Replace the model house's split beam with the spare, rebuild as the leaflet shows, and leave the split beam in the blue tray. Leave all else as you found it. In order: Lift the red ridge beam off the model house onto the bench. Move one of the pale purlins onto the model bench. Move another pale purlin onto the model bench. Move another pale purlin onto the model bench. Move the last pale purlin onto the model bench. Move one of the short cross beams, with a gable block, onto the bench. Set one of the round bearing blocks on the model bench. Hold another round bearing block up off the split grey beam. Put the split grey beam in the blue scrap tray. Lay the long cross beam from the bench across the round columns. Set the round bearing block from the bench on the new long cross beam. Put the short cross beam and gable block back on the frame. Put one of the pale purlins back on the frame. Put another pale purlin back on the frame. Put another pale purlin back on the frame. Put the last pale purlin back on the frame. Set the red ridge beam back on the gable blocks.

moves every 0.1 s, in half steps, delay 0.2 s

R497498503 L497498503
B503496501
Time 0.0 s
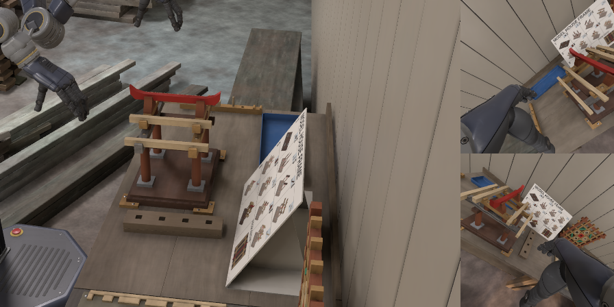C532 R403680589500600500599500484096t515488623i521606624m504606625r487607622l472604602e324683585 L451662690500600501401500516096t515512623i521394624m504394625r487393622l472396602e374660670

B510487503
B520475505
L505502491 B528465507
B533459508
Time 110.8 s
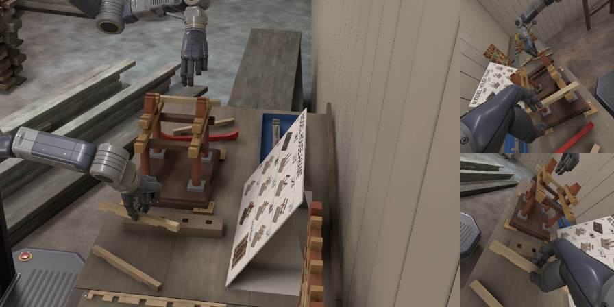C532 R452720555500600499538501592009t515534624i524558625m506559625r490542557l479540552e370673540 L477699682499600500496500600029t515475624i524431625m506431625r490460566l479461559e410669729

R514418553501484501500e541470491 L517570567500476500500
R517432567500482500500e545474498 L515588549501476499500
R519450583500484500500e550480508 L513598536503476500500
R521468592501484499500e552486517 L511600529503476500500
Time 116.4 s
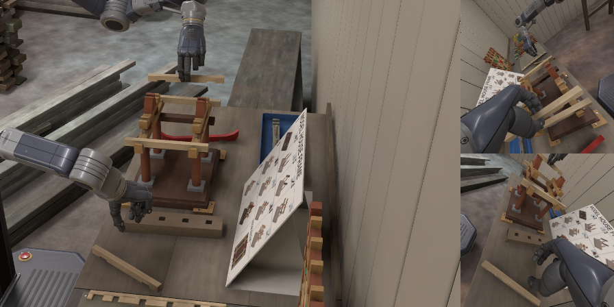C532 R447728536500600501556500583030t515524624i524569625m506570626r490541566l478539560e365673539 L472689657499600501507499600009t515465623i523441625m506441624r490458556l478458551e418666721

R492568490499508499500 L488514462
R496544499 L494522486
R497518503 L497516500
hold
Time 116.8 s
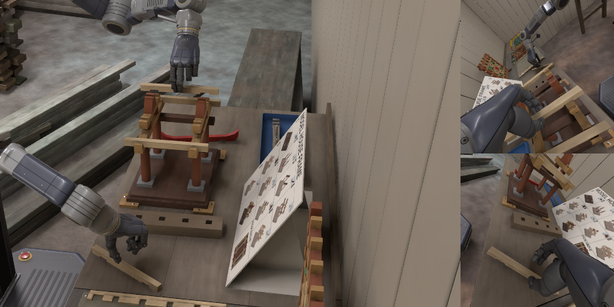C532 R446745532500600501562499579030t515524624i524569625m506570626r490541566l478539560e366676543 L470692647500600501510499600009t515465623i523441625m506441624r490458556l478458551e419667716

L497498503
R499498501 L497498500500502500500
hold
hold
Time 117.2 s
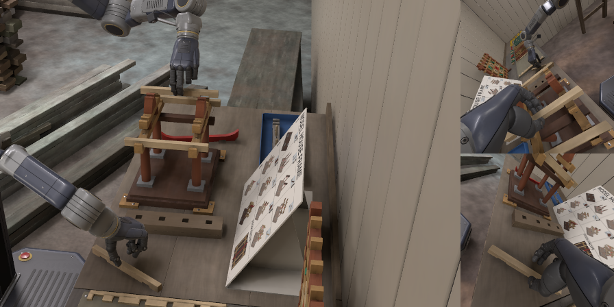C532 R446745533500600500562500579030t515524624i524569625m506570626r490541566l478539560e366676543 L469693647500600501510499599009t515465623i523441625m506441624r490458556l478458551e418667716

R499510501500498500500 L499500504
R500522503 L499502507500500503500
R500528503499498499500 L499510507
R499526501 L499518504
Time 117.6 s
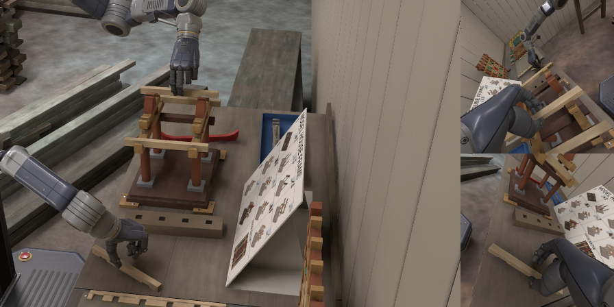C532 R446748533500600500561500579030t515524624i524569625m506570626r490541566l478539560e368676543 L470693648498600501511499599009t515465623i523441625m506441624r490458556l478458551e419667716

R497516503 L499522501
R497504503500500500500 L499518501
L497510503
L497504503
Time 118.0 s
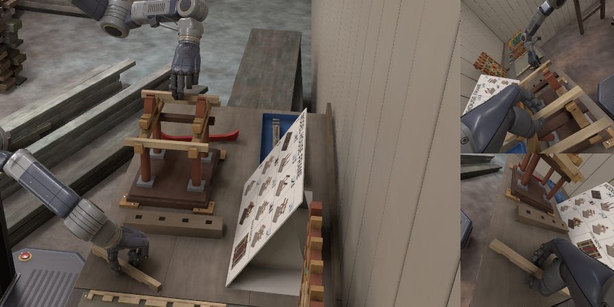C532 R446751533500600500560500580030t515524624i524569625m506570626r490541566l478539560e369676544 L470698648498600501511499599009t515465623i523441625m506441624r490458556l478458551e418668716

hold
hold
Rt500507501i499493501m500491500 Lt500493498i499504499m500503499
Rt500511501i499489501m500488500 Lt500499500i500499500m500500501
Rt500511500i500492500m500494499 Lt500501500i500498500m500498500
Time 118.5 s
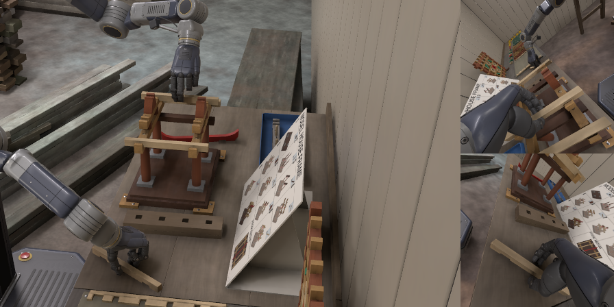C532 R446751533500600500560500580023t515527625i524565626m506565626r490541566l478539560e369676544 L470698648498600501511499599010t515465624i523441625m506440625r490458556l478458551e417669716

Rt500506499i500494499m500495499 Lt500503500i500497500m500497500
Rt501503499i500496499 Lt500504500i500496500m500496499
Rt501508497i499494498m499494498r500500498l501500498 Lt500507500i500493500m500493500r500501502l500501501
Rt502515495i498492497m499492497r500500497 Lt500507500r500503503l500500503
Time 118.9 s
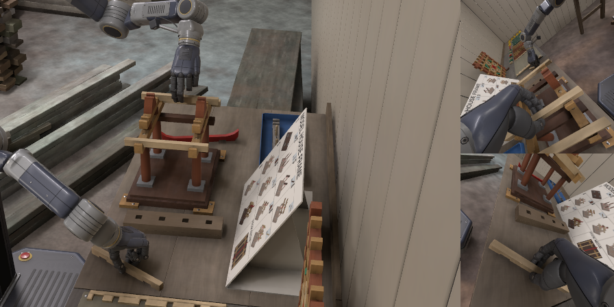C532 R446751533500600500560500580011t515533625i524559626m507559625r490541566l478539560e369676544 L470698648498600501511499599018t514469624i523436625m506436624r490458556l478458551e417669716

Rl501501497 Lr500502506l500501503
Rt502515495r500500497 Lr500501504l501502506
Rr500500497l501500497 Li500499500m500499500r500500503
R499490501l500500498 L499492501r500500502l500500503
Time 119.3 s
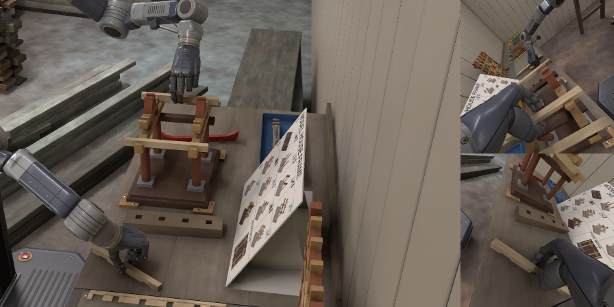C532 R446751533500600500560500580009t515534624i523558625m506558625r490541563l479540557e369676544 L470698648498600501511499599028t514475624i523432625m506432625r490460561l478460555e417669716

R499474501r500500497l500500498 L499478501r500500502l500500502
R499450501500498500500l500500498e488492486 L497462506r500500502
R500426506500496500500e484488482 L499450513r500500502
R502410513500494500500t501514496r500501497l500501498e488486481 L506458532500498500500r500500502
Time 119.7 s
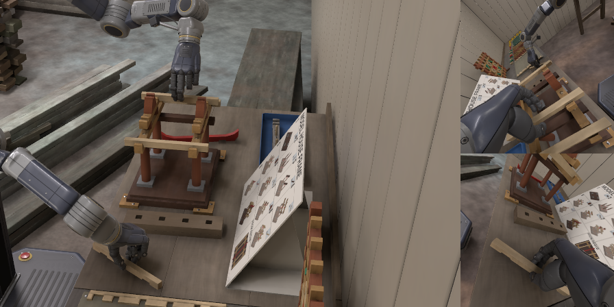C532 R446744533500600500560500580009t515534624i523558625m506558625r490540559l479540554e367676543 L470692649498600501511499599029t514475624i523431625m506431625r490460564l478461559e418667716

R507402520500490500500e498482479 L514482559500494500500l501500501
R510398522500488500500e507478477 L521500581500492500500
R510398525500486500500t501513496r500501499l500501499e515474478 L523510594500492500500
R511400529500486500500m500494497e520470478 L523522594499492499500
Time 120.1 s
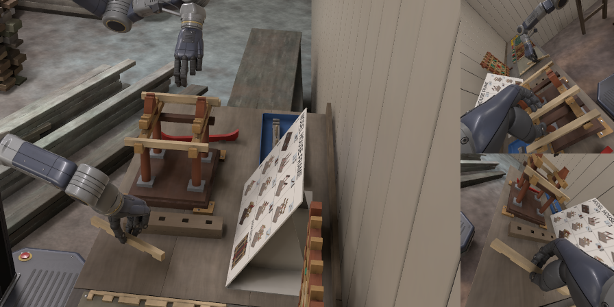C532 R448725536501600500554500584009t515534624i523558625m506558625r490541557l478541552e365672539 L473689660498600501507499600029t514475624i523431625m506431625r490460566l479461560e418665721

R512402535501486501500t501512496i500493498r499501499l500501499 L521538587499490499500
R513408545501484501500i500494498r499501499 L519556574501490499500
R516416560500484500500t501511496 L515574555501490499500
R518432573500484500500m500495498 L513588533500490500500e483516501
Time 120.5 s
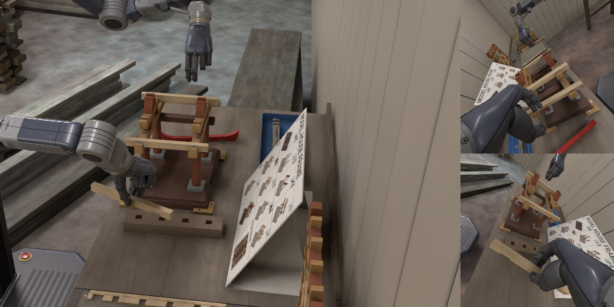C532 R452701545500600500543500590009t515534624i524558625m506558625r490542556l478542551e369666534 L479699680499600500499500600029t514475624i523431625m506431625r490460566l479461560e413667727

R520448585500484500500 L511596518500490500500e486518495
R519464595500484500500t501514496i498494498m500494497 L509598511501492499500
R517478600501484501500t501515496i498493498m499493497e542492514 L505598507501492499500
R517488600501486499500e543492518 L505594507500492497500
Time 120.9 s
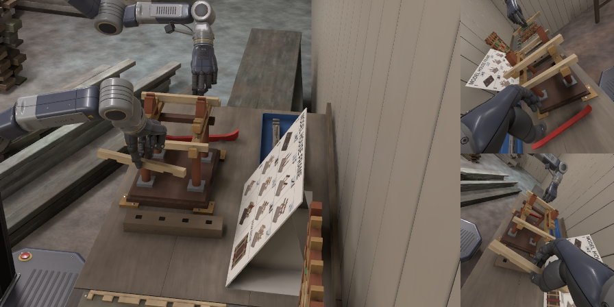C532 R456691565500600500531500595009t515534624i524558625m507558625r490543556l478542551e378664535 L482721684499600500492500600029t514475624i523431625m506431625r490460566l479461560e409672726

R516492601501486499500e546496523 L503590506500492497500
R517494603500486500500t501513495e551496527 L503572503501494499500
R517494603500486500500t501512496i499494498m500494498e554492530 L501550501
R517494603501486499500t501511497m500495498e554490536 L499526501
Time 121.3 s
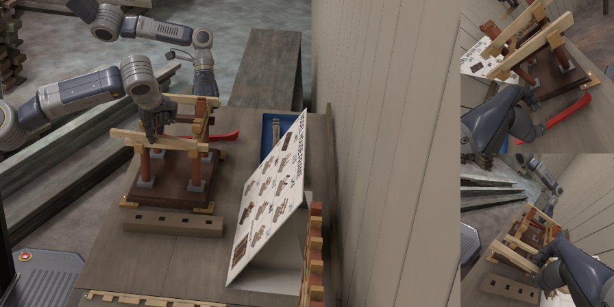C532 R461690587500600499521501598009t514534624i524558626m506558625r490543556l478542551e388662540 L483739685499600500487499599029t514475624i523431625m506431625r490460566l479461560e408674722

R517492603501488499500e554488539 L497508500
R516494593501490499500t501511497e550488540 L497500500
R512500579500492500500t501510497i499495498e541490538
R508508556e528496528
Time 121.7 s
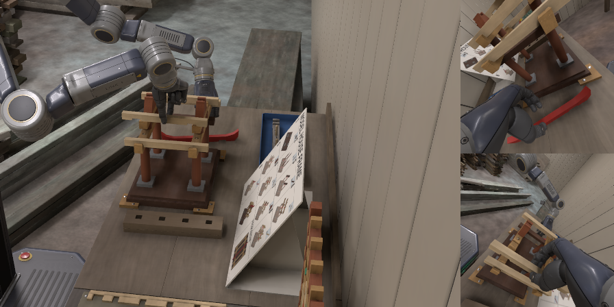C532 R465689606500600500512500599010t514534624i524558626m506559625r490543556l478542551e399660548 L483742685500600501487499599029t514475624i523431625m506431625r490460566l479461560e409674720

R504520528t501509497
R499520507501500499500
Rt501510497
Rt502512496
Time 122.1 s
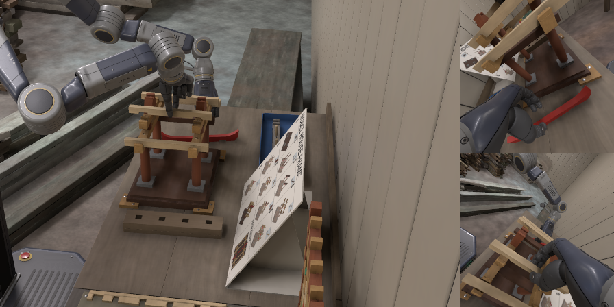C532 R466692615500600500511500599010t514533624i523558625m506559625r490543556l478542551e402660552 L483742685500600501487499599029t514475624i523431625m506431625r490460566l479461560e409675721

Rt502513496i499494498m500494497
hold
R499502499t501513496i499493498m499493497 L497504500500498500500
R499504499t501514496 L497512497
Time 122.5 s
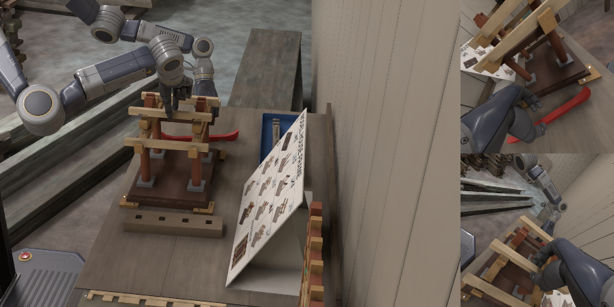C532 R466692614500600500511500599009t515534624i524558625m507558625r490543556l478542551e402661552 L483742685500600501487499599029t514475624i523431625m506431625r490460566l479461560e409675721

R497508497501502499500 L497524497
R497514497 L497532497499500499500
R499518499 L497532500
R499518501t501512496m500494497 L497528500
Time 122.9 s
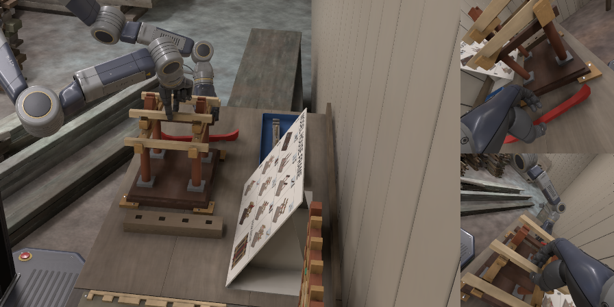C532 R466694614501600500512499599009t514534624i524558626m506558625r490543556l478542551e401662552 L483747684500600500486500599029t514475624i523431625m506431625r490460566l479461560e410675719

R499512501t501511497i499494498 L497518500
R497506500 L497506500
Rt501510497m500495498
hold
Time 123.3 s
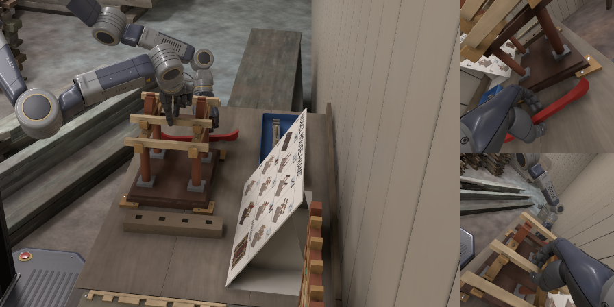C532 R466698614501600501512499599010t514534624i524558626m506558625r490543556l478542551e400663552 L483751685500600500487500599029t514475624i523431625m506431625r490460566l479461560e411675717

Ri499495498
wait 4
R497498497t501512496i499494498 L497498497
hold
hold
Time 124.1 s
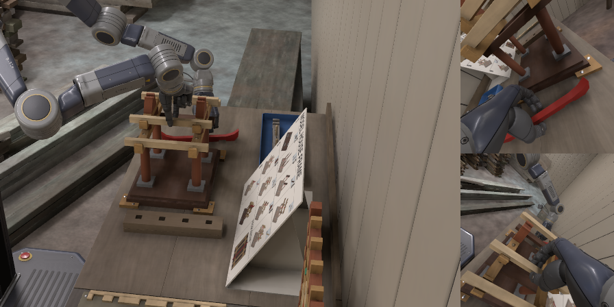C532 R466698614501600501512499599010t515534624i524558625m506558625r490543556l478542551e400663552 L483751685500600500486500599029t514475624i523431625m506431625r490460566l479461560e411675717

Rm500494497
Rt501512496
Rt501509497i499495498m499495498 Lt501497500i500503500m500503500
Rt500503499i500498499m499498499 Lt501490500i500511500m500511500
Rt500499500i500501500m500501500 Li500511500
Rt500498500i500502500m500502500 Lt500501500i501500500m500499500
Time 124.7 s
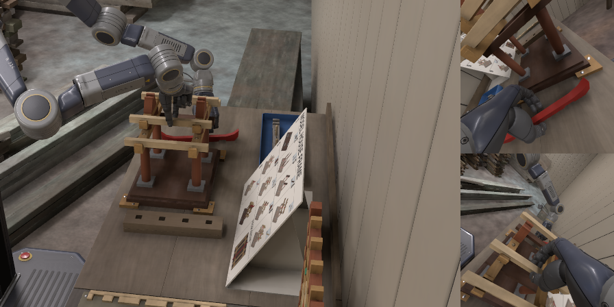C532 R466698614501600501512499599010t515533624i524558625m506559625r490543556l478542551e400663552 L483751684500600500486500599022t515472624i523435625m506435625r490460566l479461560e411675717

Rt500497500i500503500m500503500 Lt500495499i500502499m500501499r500500499l500500499
Rt500496500i500504500m500504500 Lt501488497i499505498m500505498r500500497l500500497
Rt500494500i500508500m500507500r500500503l501498502 Lt502483495i499509497m500509497
R497500500m500506500r500499503l500499503 Li499507498r500500497l501500497
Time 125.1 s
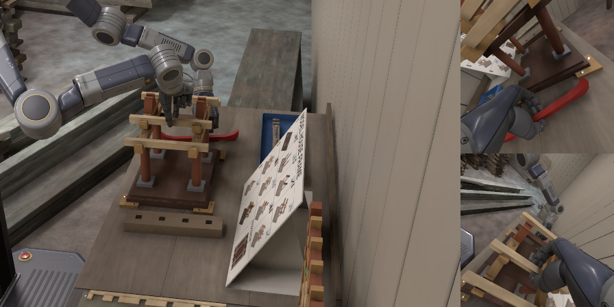C532 R466698614501600501512499599016t514531624i524561625m506561625r490543556l478542551e400663552 L483751684500600500486500599014t515467624i524439625m506438625r490460565l479461559e411675717

Rr500498507l501498506 Li499507498r500500497l501499498
Rr500499503l500499504 Lt501487496m499507498l501499498
R497496500r500500502 L497494500r500500497l500500498
R497484500r500500502l500500502 L497482500l500500498
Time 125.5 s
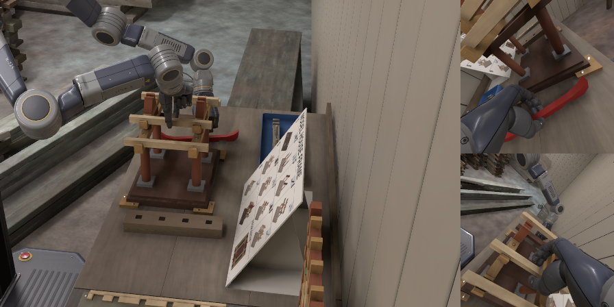C532 R466698614501600500512499599028t514526624i524568625m506568625r490541562l478540556e400663552 L483751684500600500486500599009t516465623i524440625m506440624r490460561l479460555e411675717

R497468500t501500500r500501503 L497466500r500499497l500500498
R493452493500504500500r500500502 L496440499
R486446482499506501500r500500502l501500501 L494418497500502500500r500499498l500499498
R477460457500510500500l501500501e480490468 L493406496500506500500e498488526
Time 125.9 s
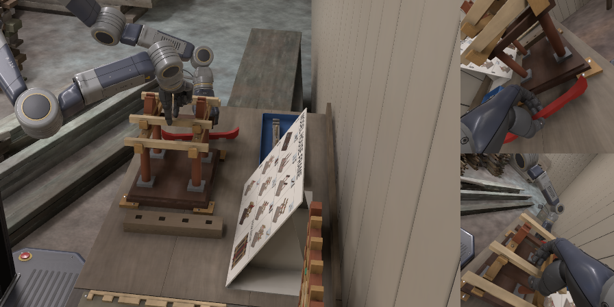C532 R466693614501600500512499599028t515525624i524568625m506568625r490541564l478539558e401661551 L483746684500600500486500599009t515465624i524440625m506441625r490460558l479460553e408676720

R464478432500516500500 L493400496500506500500e504482525
R455490416500518500500r500499501l500500501 L491398495500506500500r499499499l500499499e508482521
R452492410500520500500 L490396493499508501500e514478518
R452494410499522501500 L490396493500508503500
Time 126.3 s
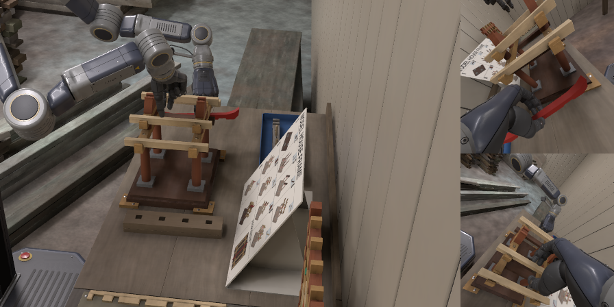C532 R461686603501600500522500598028t515525624i524568625m506568625r490541565l479539559e392662543 L482725684501600500490500599009t515465624i524440625m506441625r490459557l478459552e407673725

R452494410499520501500 L491398492501506501500r500498499
R455494413499518501500 L489402482500508500500
R458494418499516501500 L487406469499508501500
R467494438500512500500 L484416450499508501500
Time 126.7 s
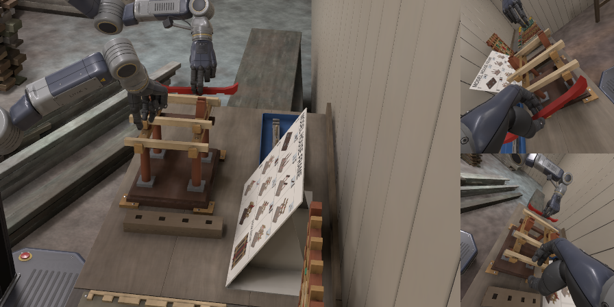C532 R450684583501600500537500593028t515525624i524568625m506568625r490540566l478539560e375667537 L480703682500600500495500600009t515465624i524440625m506441625r490458556l478458551e411668728

R478496461500506500500e475498488 L480430433500508500500e531474487
R488498484499502501500 L478448420500508500500
L479464410500508500500
L479478405499508501500
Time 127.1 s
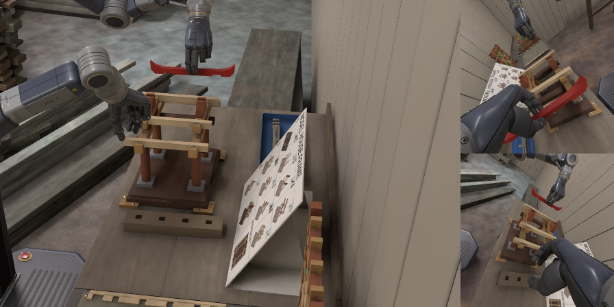C532 R444683570501600500544500590028t515525624i524568625m506568625r490540566l478539560e368668535 L476685669500600500502500600009t515465624i524440625m506441625r490457556l478458551e418663725

L477486403499506501500
R499500501 L477490403499506499500
L479492405499506499500e525488455
L481496417500504500500e521486459
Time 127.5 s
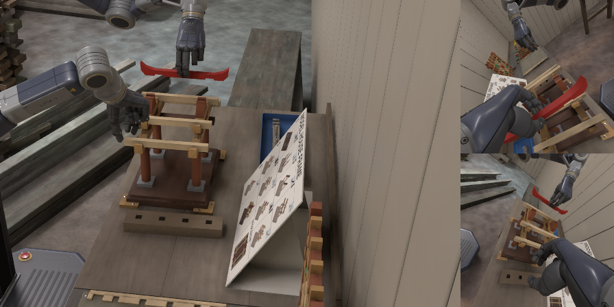C532 R444684570500600499544501590028t515525624i524568625m506568625r490540566l478539560e369667535 L471681645499600500508500600009t515465624i524440625m506441625r490457556l478458551e423662715

L483502436500502500500e513492465
L490514464
L495522487
L497516500
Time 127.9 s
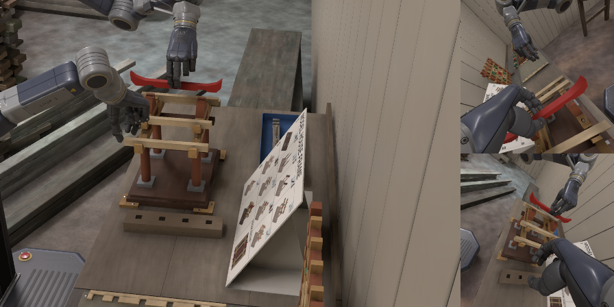C532 R444684570500600499544501590028t515525624i524568625m506568625r490540566l478539560e369667535 L468682630499600501510499599009t515465624i524440625m506441625r490457556l478458551e426660708

hold
hold
hold
hold
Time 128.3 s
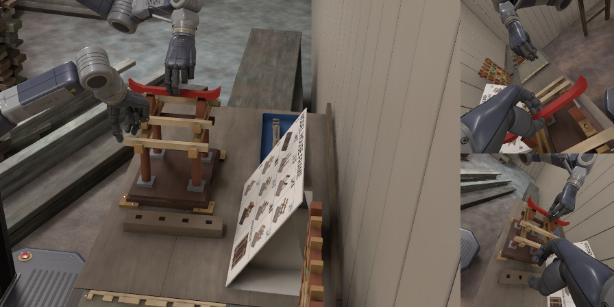C532 R444684571500600499544501590028t515525624i524568625m506568625r490540566l478539560e369667535 L468684630499600500510500599009t515465624i524440625m506441625r490457556l478458551e425661707

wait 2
R499498504 L497500503
hold
L497498503
Lt500487495m500507496
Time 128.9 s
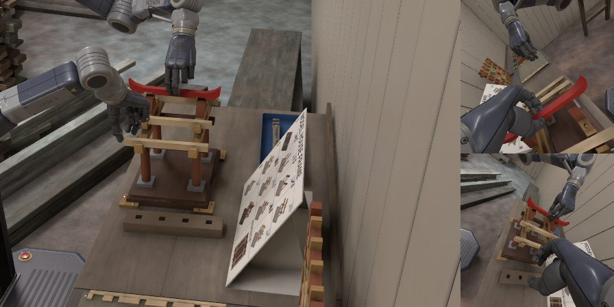C532 R444684571500600499544501590028t515525624i524568625m506568625r490540566l478539560e369667535 L468684630499600500510500599009t515465624i524440625m506441625r490457556l478458551e425661708

hold
L497498503499502499500
L499500504
L499502504499502499500
L499502504500502497500
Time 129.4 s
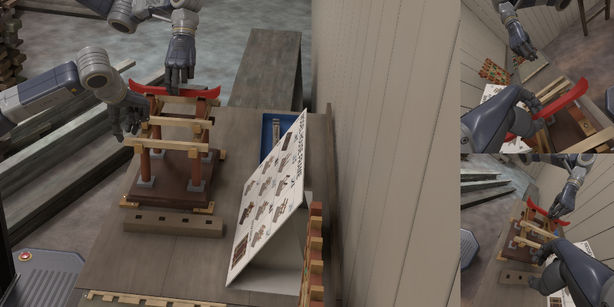C532 R444684571500600499544501590028t515525624i524568625m506568625r490540566l478539560e369667535 L468684631500600500511500599009t515465623i524441625m506441624r490457556l478458551e425661708

L497504506500502497500
L496512504
L497518503
L499518501
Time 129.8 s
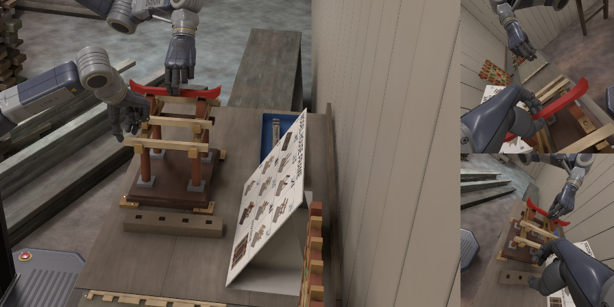C532 R444684571500600499544501590028t515525624i524568625m506568625r490540566l478539560e369667535 L468686631501600499512500599009t515465623i524441625m506441624r490457556l478458551e424662708

L499512501
L497506503
L497502503
hold
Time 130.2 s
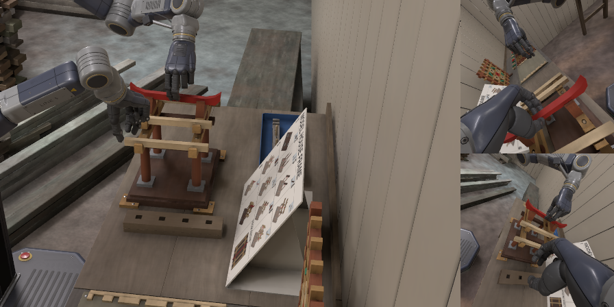C532 R444684571500600499544501590028t515525624i524568625m506568625r490540566l478539560e369667535 L468689631501600500512500599009t515465623i524441625m506441624r490457556l478458551e423664708

hold
Lt500493498i499503499m500503499
Lt501500500i500501500m500501500
Lt500502500i500498500m500499500
Lt500502500i500497500m500497500
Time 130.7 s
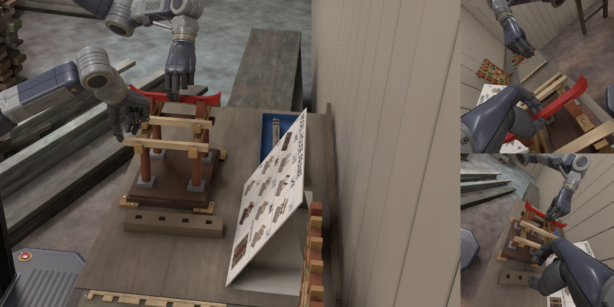C532 R444684571500600499544501590028t515525624i524568625m506568625r490540566l478539560e369667535 L468689631501600500512500599011t515466624i524440625m506440625r490457556l478458551e423664708

Lt500503500i500496500m500496500
Lt500505500i500494500m500494500r500501502l500501501
Lt500506500m500495500r500504503l501502505
Li500496500r500501505l500501503
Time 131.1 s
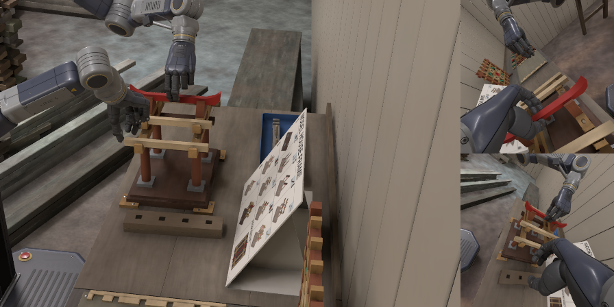C532 R444684571500600499544501590028t515525624i524568625m506568625r490540566l478539560e369667535 L468689631501600500512500599021t515471624i524435625m506435625r490458557l478459552e423664708

Lt500503501m500498501r500501504l501501505
Lr500499505l500501504
L499490501
L499474501r500500503l500501502
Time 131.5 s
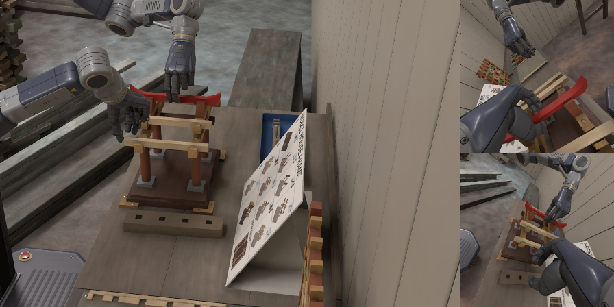C532 R444684571500600499544501590028t515525624i524568625m506568625r490540566l478539560e369667535 L468689631501600500512500599028t515475624i524432625m507432625r490459563l478460557e423664708

L496458507r500500502
L492448517500496500500l501500501
L491458540500492500500r500501501
L486482571500488500500r500501501e478512548
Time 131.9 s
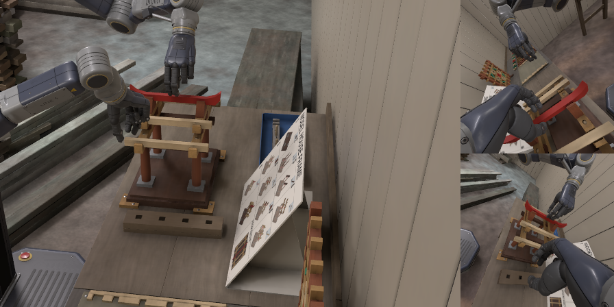C532 R444684571500600499544501590028t515525624i524568625m506568625r490540566l478539560e369667535 L468681633501600500511500599028t515475625i524432625m507432626r490459565l478461559e425661709

L480502596500486500500e460526561
L479508606500484500500e449532559
L480510609501482501500e445532555
L478510607500482503500e443530548
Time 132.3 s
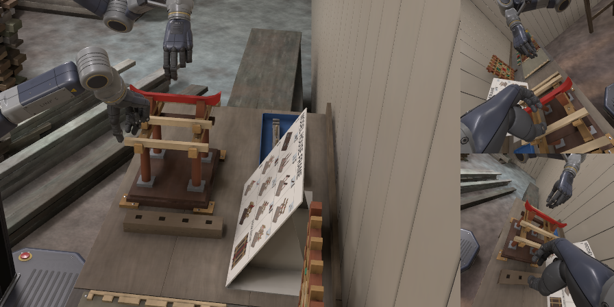C532 R444684571500600499544501590028t515525624i524568625m506568625r490540566l478539560e369667535 L464680654502600499498501600028t515475625i524432625m507432626r490460566l479461559e417666721

L479510606500482503500e441526541
L479510606501482501500e442522537
L479510606501482501500e443518532
L479508603501484501500e449516526
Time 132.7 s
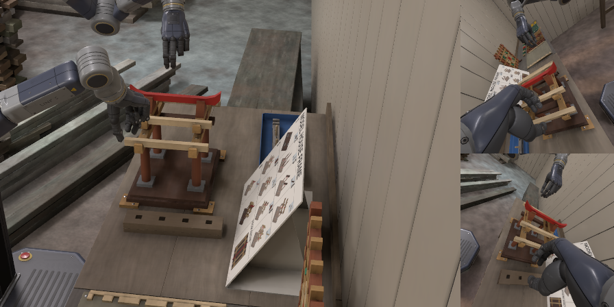C532 R444684571500600499544501590028t515525624i524568625m506568625r490540566l478539560e369667535 L460682675501600500486501599028t515475625i524432625m507432626r490460566l479461559e403673731

L484506586501488501500e460510520
L489506560501492501500e475504515
L492504533
L495500512
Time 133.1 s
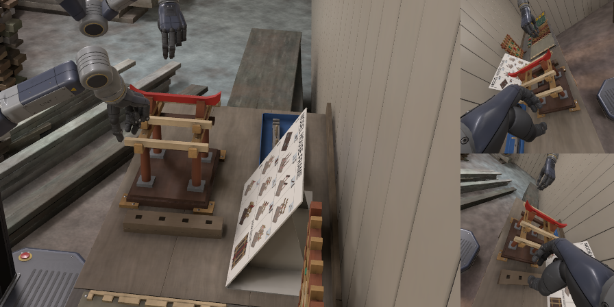C532 R444684571500600499544501590028t515525624i524568625m506568625r490540566l478539560e369667535 L457684695500600500476500597028t515475625i524432625m507432626r490460566l479461559e394676736

L499498501
hold
hold
hold
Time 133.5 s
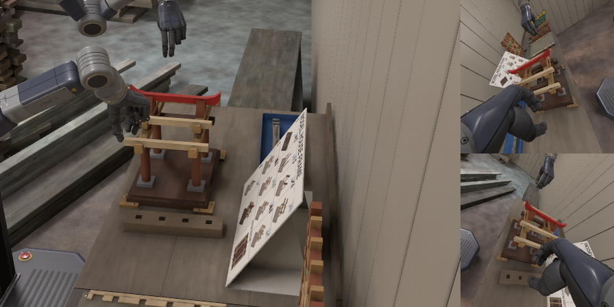C532 R444684571500600499544501590028t515525624i524568625m506568625r490540566l478539560e369667535 L457684695500600500476500597028t515475625i524432625m507432626r490460566l479461559e393676736

hold
L499500499
hold
hold
